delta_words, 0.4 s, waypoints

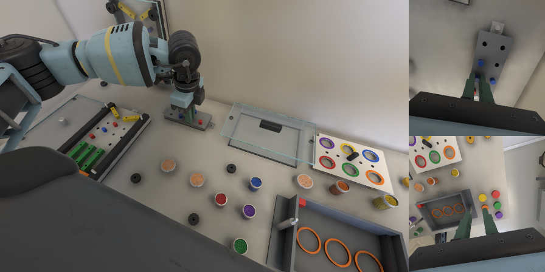R 428 246 -11, 0 100 0, 91 0 -40, 26. L -46 396 371, 0 100 0, 40 0 92, 11. Base. Camera 428, 0 80 60, 100 0 0

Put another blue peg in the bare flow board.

R right 0 L left 14 up 58 near 6 close 4 B500500500
